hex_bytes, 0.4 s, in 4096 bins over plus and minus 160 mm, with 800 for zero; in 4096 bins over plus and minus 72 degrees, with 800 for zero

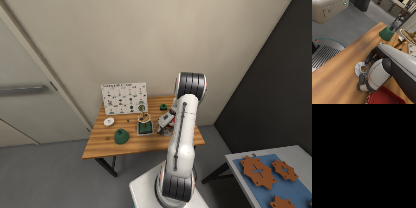R 92 794 487, 14 98 -13, -94 9 -32, 30, tips 23 30 156, 23 100 155, 9 63 95, -15 58 84, -31 57 76. Camera 797, 0 68 73, 100 0 0

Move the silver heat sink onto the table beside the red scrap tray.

81B7F1765800800800CB88038187F58008008008007F585E8027FA84080C7F6835
